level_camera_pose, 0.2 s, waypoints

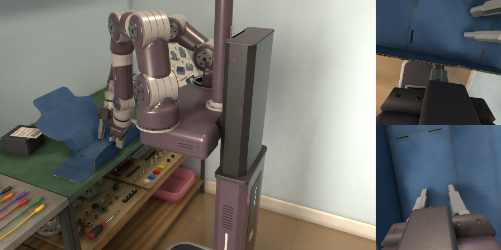R -346 711 1324, -17 90 -40, -92 0 39, 45. L -266 678 1204, -20 94 29, 36 -21 91, 0. Base. Camera 731, 0 44 90, 100 0 0
R413678581483590460408500539045 L434670551480594529536479591000 B500500500

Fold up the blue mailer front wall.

R414680581484590459408500538046 L426672554479593529536479591000
